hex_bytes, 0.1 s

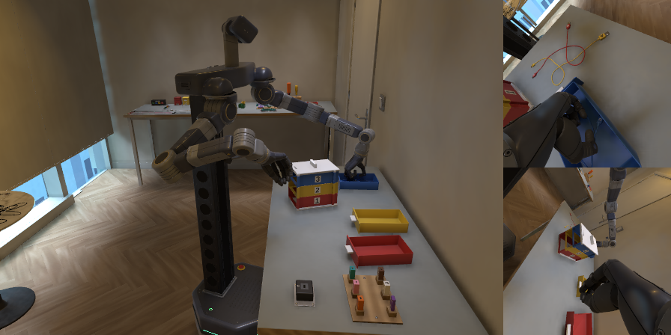R 84 478 1081, 43 90 -5, 36 -13 92, 0, tips 15 42 124, 21 51 126, 5 50 125, -12 51 122, -28 53 109. L 514 703 1593, 38 92 -7, 89 -38 -25, 13, tips 17 -27 107, 17 -66 108, 6 -44 72, -10 -40 63, -21 -40 57. Base. Camera 1570, -1 36 93, 100 4 0

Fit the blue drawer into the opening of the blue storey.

800800800800800800FFF800800800800800800800800800800800800800800800800800800800800800DEB8008008008008008008008048128008008007FD80180C800800800
